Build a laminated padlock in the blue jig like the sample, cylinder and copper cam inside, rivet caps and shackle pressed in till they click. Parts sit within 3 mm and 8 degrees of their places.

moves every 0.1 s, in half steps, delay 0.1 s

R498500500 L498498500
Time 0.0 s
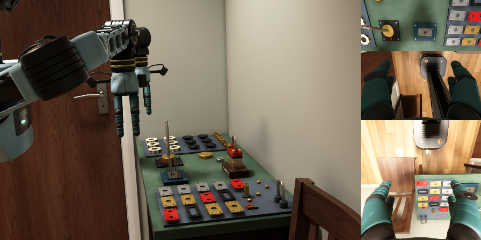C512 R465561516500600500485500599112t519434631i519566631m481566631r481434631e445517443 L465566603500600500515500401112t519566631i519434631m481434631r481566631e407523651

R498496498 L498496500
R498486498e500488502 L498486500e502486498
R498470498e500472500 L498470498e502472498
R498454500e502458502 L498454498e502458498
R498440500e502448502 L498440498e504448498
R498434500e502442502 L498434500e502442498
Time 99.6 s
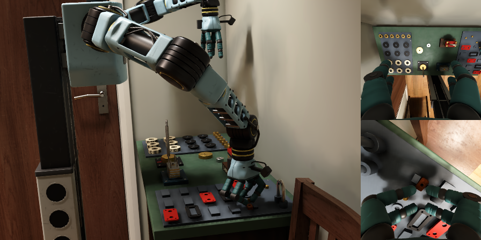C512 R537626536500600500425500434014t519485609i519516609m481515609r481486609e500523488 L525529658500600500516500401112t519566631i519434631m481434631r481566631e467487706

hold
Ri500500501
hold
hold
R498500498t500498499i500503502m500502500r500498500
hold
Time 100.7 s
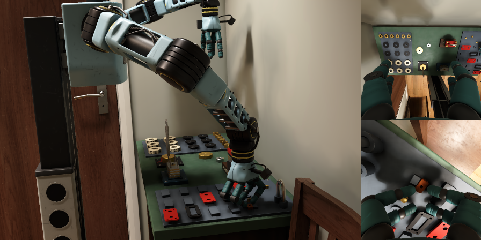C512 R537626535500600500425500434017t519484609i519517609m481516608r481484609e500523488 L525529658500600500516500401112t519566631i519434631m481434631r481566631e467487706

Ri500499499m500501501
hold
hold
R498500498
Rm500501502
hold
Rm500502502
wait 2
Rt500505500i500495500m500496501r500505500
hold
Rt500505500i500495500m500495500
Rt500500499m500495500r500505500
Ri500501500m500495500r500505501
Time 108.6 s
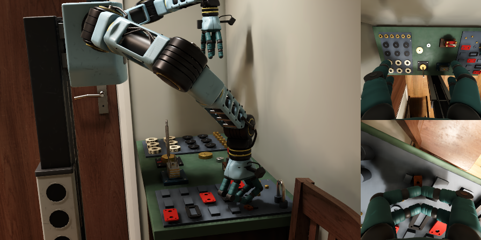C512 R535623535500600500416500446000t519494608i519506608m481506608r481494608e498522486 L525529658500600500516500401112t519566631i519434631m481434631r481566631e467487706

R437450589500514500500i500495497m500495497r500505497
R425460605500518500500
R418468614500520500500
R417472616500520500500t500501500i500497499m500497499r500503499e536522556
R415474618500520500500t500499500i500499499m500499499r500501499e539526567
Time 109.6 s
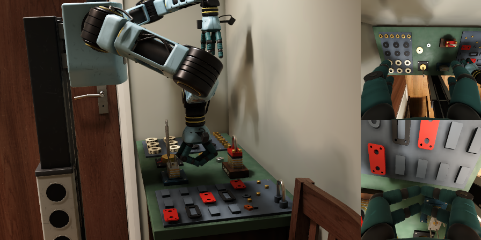C512 R504609581500600500405500470000t519493609i519507609m481506608r481493608e509531509 L525529658500600500516500401112t519566631i519434631m481434631r481566631e467487706

R417474616500520500500
R418480612502520500500t500501499
R427498601502518500500
R440516581502514502500
R462526551
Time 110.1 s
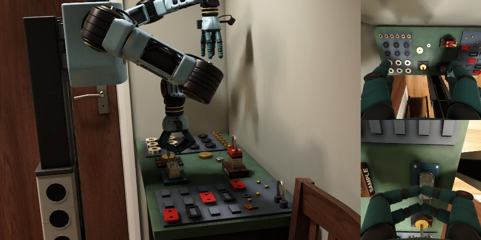C512 R489607603500600499402500482000t519494608i519507609m481506608r481493608e510539531 L525529658500600500516500401112t519566631i519434631m481434631r481566631e467487706

R479526525
R491520507i500498499
R496512501
hold
hold
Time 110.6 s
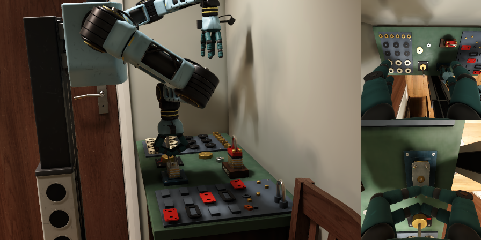C512 R486611607500600500401500484000t519494608i519507609m481506608r481493608e508541535 L525529658500600500516500401112t519566631i519434631m481434631r481566631e467487706

hold
R501488494m500499499r500501499
R508478483500498498500t500498501i500502500m500502500r500498500
R527478458500494498500t500493500i500506500m500507500r500493500
R547488429500488500500t500491501i500508501m500509501r500491501
R564502407500484500500i500507500
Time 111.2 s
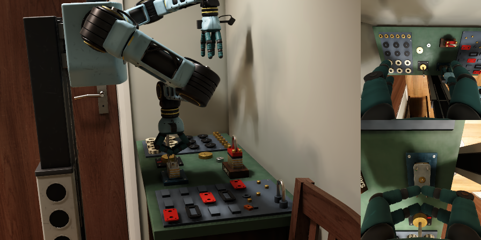C512 R489608604500600500402500482004t519490609i519510609m481510609r481490609e510539529 L525529658500600500516500401112t519566631i519434631m481434631r481566631e467487706

R573512393500482500500
R576518387500482500500t500499500m500502500r500499500
R578520387500482500500
R578520387498482500500
R578520387498482498500
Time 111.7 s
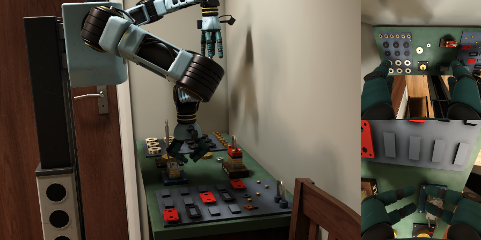C512 R504611582500600501405500470014t519485609i519515609m481516609r481484609e509531507 L525529658500600500516500401112t519566631i519434631m481434631r481566631e467487706

R578522387498482498500m500499500
R578522387500482498500e474460427
R578522387500482500500
R578522387500482500500
R578520389500482500500
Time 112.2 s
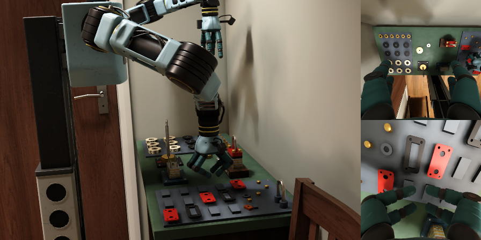C512 R520615559500600500409500458014t519485609i519515609m481515609r481484609e503524492 L525529658500600500516500401112t519566631i519434631m481434631r481566631e467487706

R574522391500482498500
R567522400500484498500
R559522413500486498500
R542522438498490498500
R525520462
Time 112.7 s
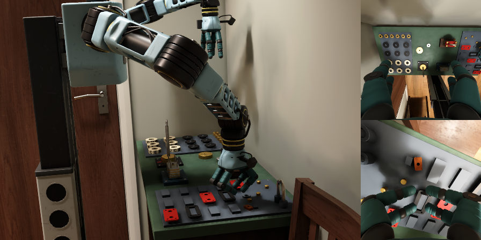C512 R533620540499600501414500448014t519485609i519515609m481515609r481484609e499521486 L525529658500600500516500401112t519566631i519434631m481434631r481566631e467487706

R512514480
R503508492500498498500
R500502498
hold
hold
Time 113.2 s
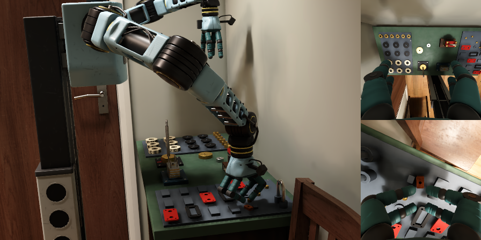C512 R536623534500600500416500446014t519485609i519515609m481515609r481484609e499522486 L525529658500600500516500401112t519566631i519434631m481434631r481566631e467487706

hold
hold
hold
R496498503
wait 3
R498504500
R498510500
R498516500
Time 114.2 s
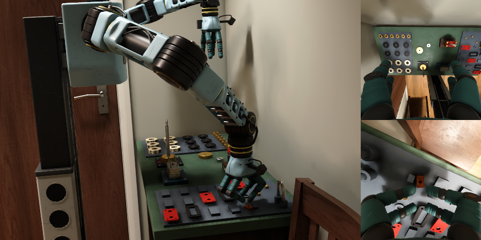C512 R536623535500600500416500446014t519485609i519515609m481515609r481484609e499522486 L525529658500600500516500401112t519566631i519434631m481434631r481566631e467487706

R498518500
R500516500500500500500
R498512498
hold
hold
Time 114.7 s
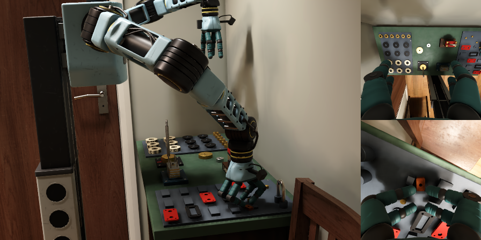C512 R536626535500600500416500446014t519485609i519515609m481515609r481484609e499524487 L525529658500600500516500401112t519566631i519434631m481434631r481566631e467487706

R498500500
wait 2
Rt500505500i500495500m500495500r500505500
hold
Rt500505500m500495500r500505500
Rt500505500i500495500m500495500r500505500
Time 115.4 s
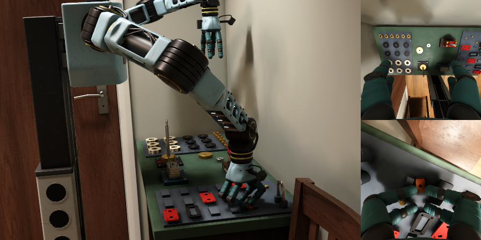C512 R536627535500600500416500446008t519488609i519513609m481512609r481487609e499524487 L525529658500600500516500401112t519566631i519434631m481434631r481566631e467487706

Rt500499500i500501500m500495500r500505500
Rt500499500i500501500m500495500r500505500
Rt500501499i500499499m500499499r500501499
Rt500504498i500496498m500498497r500502497
Rt500505497i500493496m500496495r500504495
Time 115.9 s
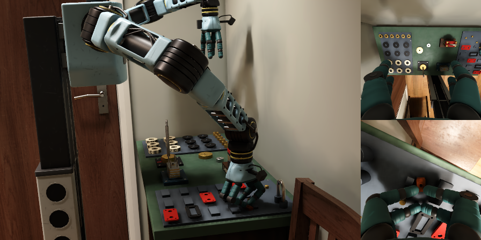C512 R536626535500600500416500446005t519490609i519512609m481507609r481493610e499524487 L525529658500600500516500401112t519566631i519434631m481434631r481566631e467487706

Ri500493496m500495496r500505496
Rt500505497
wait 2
R498486502
R493472507
R478454529500506500500
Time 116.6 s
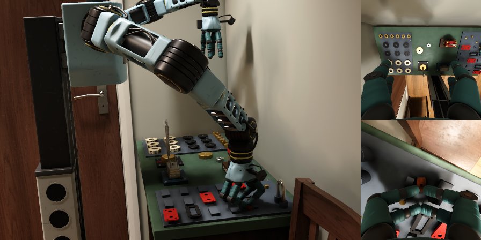C512 R536626535500600500416500446005t519491609i519511609m481506607r481494607e499523487 L525529658500600500516500401112t519566631i519434631m481434631r481566631e467487706

R457444556500510500500
R439448585500514500500e516492514
R425458603500516500500e524504529
R418466614500518500500e532512544
R417470616500520502500i500492494
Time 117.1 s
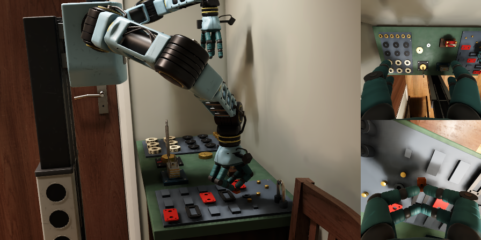C512 R526616549501600500412500453005t519491609i519512610m481506607r481494607e502522489 L525529658500600500516500401112t519566631i519434631m481434631r481566631e467487706

R417472616500520502500
R415474616500520502500
R415474616500518500500
R415474616502518500500
R415472616502520500500
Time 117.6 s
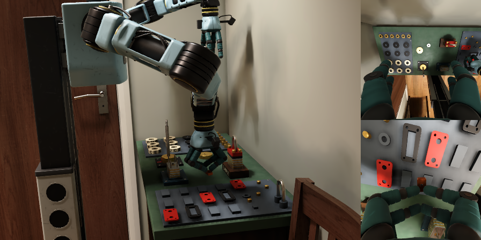C512 R510611573500600499406500465005t519491609i519512610m481506607r481494608e509528504 L525529658500600500516500401112t519566631i519434631m481434631r481566631e467487706

R415474616502520500500
R415474616500520502500
R416478612500520502500
R425494603502518502500
R435512585502514500500
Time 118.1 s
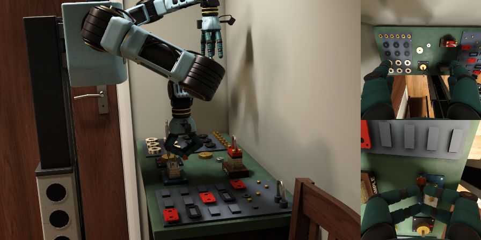C512 R493606597500600499402500479005t519491609i519512610m481506607r481494607e511537527 L525529658500600500516500401112t519566631i519434631m481434631r481566631e467487706

R457524556
R475526527502504500500t500504498i500491493
R489520510
R494514501
hold
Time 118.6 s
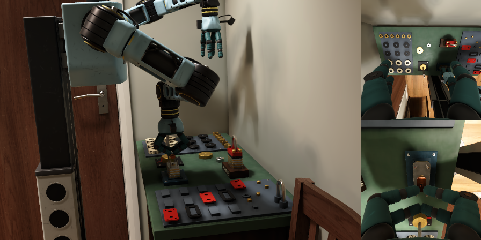C512 R486610607500600500401500484005t519490609i519511609m481506607r481494608e508541535 L525529658500600500516500401112t519566631i519434631m481434631r481566631e467487706

hold
hold
Ri500492495
R500500498
hold
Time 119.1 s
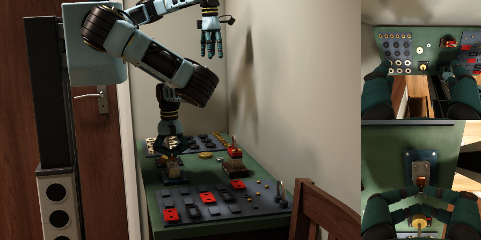C512 R486611607500600500401500484004t519490610i519511609m481506607r481494608e508541535 L525529658500600500516500401112t519566631i519434631m481434631r481566631e467487706

hold
R498500498500500498500
R498502498
R498504498501500496500
R497504496501500496500
R497504496501500494500
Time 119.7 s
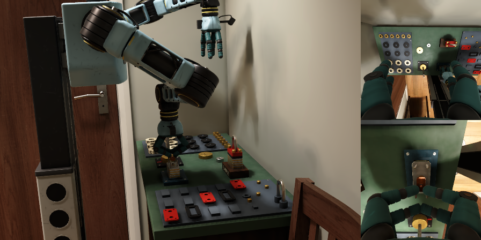C512 R486611607502600500401502484004t519490610i519511609m481506607r481494608e508541535 L525529658500600500516500401112t519566631i519434631m481434631r481566631e467487706

R499504496
R497506496501500496500t500505496i500493496
R498506498501500496500
R498506498501500494500
R500506498
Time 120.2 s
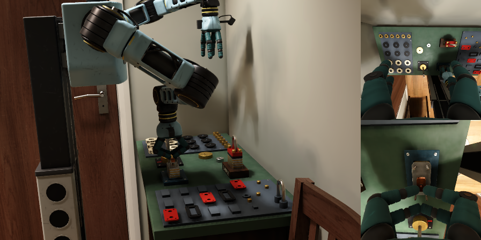C512 R486613607505600501401505484005t519490610i519511609m481506607r481494608e508542536 L525529658500600500516500401112t519566631i519434631m481434631r481566631e467487706

R499506496501498496500
R499508496
R497510496
R498512498500500498500
R498510498
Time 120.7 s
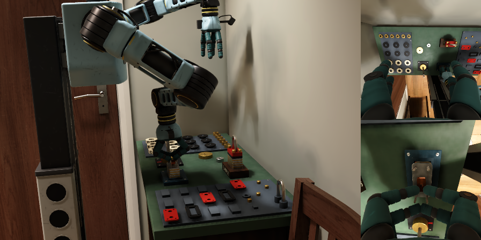C512 R486615607507600501402507483005t519491609i519511610m481506607r481494608e507542536 L525529658500600500516500401112t519566631i519434631m481434631r481566631e467487706

R498508498
hold
hold
hold
Rt500502499i500496498m500498499r500502499
R500502498t500499500i500500499m500500501r500500501
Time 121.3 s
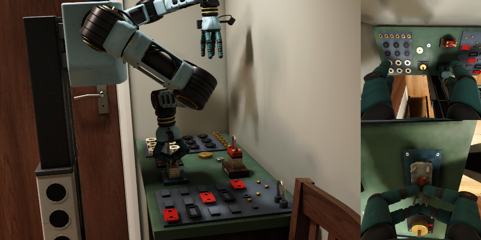C512 R486616607507600501402507483005t519491609i519511609m481506608r481494608e507543536 L525529658500600500516500401112t519566631i519434631m481434631r481566631e467487706

Rt500498500i500502500m500502500r500498500
R498498498t500495500i500505500m500504500r500496500
R498484498t500490500i500512501m500512500r500489500
R499464496t500487500i500513501m500516501r500485501
R505434489i500509500m500514501r500487501
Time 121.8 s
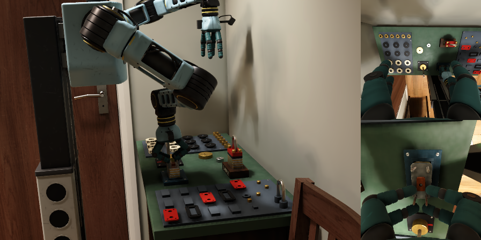C512 R486614607508600501402508483023t519481610i519520610m481515609r481485609e507542536 L525529658500600500516500401112t519566631i519434631m481434631r481566631e467487706

R515412476500500502500e529458474
R535426445r500496500
R557458416499500504500m500502500r500498500
R573496394
R579520385499500504500
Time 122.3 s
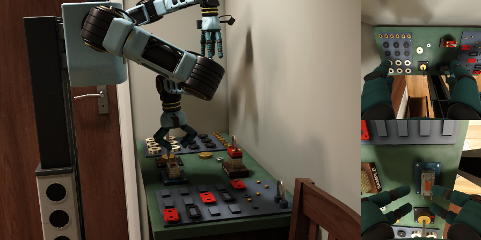C512 R493602598506600502402506483033t519476609i519524610m481524609r481476609e512535527 L525530658500600500516500401112t519566631i519434631m481434631r481566631e467487706

R579534381499500504500
R579538383
R579540383498500502500
R581540382498500502500
R581540382499500504500
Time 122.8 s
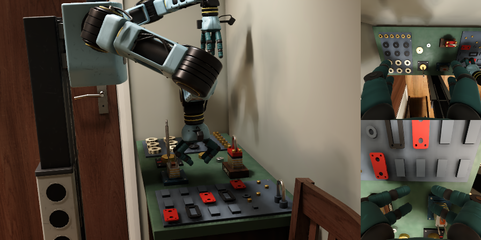C512 R511610571503600501402503483033t519476609i519524610m481524609r481476609e506528499 L525529658500600500516500401112t519566631i519434631m481434631r481566631e467487706

R579538385
R571538396498500502500
R561536409498500502500
R544532436
R527524460
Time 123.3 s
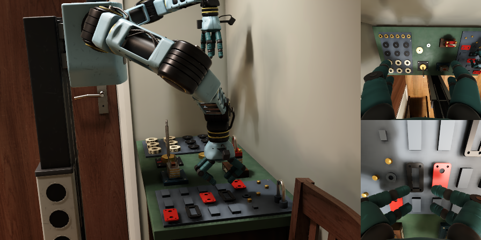C512 R524617552500600501402500483033t519476609i519524610m481524609r481476609e501524490 L525529658500600500516500401112t519566631i519434631m481434631r481566631e467487706

R512516480
R505510491
hold
R500502498
hold
